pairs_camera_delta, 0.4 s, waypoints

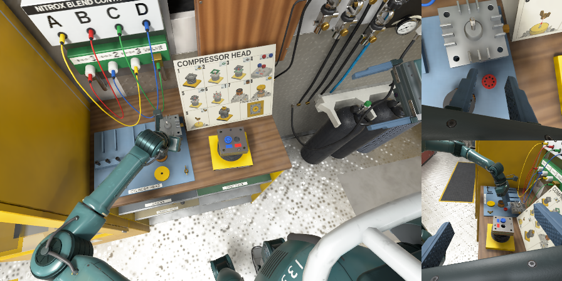R 348 -89 497, -95 24 20, -22 -97 11, 110. L -142 0 804, 10 -4 99, 98 19 -9, 38. Base. Camera 807, 0 -42 -91

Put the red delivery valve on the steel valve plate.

R: position x=+0 y=+0 z=+0 | L: position x=+2 y=+17 z=+40 rotation rx=-0.1 ry=-0.2 rz=+0.0 | base forward=+0 left=+0 turn_left=+0.0
